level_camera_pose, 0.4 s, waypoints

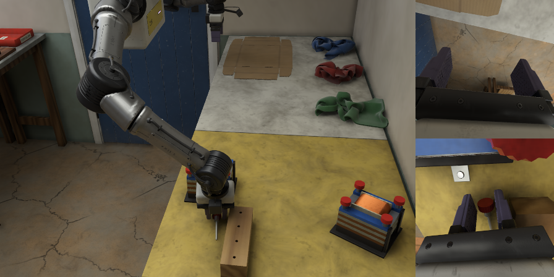R -10 767 839, 1 97 25, 100 0 -3, 31. L 16 614 1815, 0 100 0, -13 0 -99, 94. Base. Camera 793, -2 54 84, 100 4 0
R498692460501597525600500497031 L504653704500600500487500401094 B500500500

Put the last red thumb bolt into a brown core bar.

R498694460501597525600500497000 B501500500
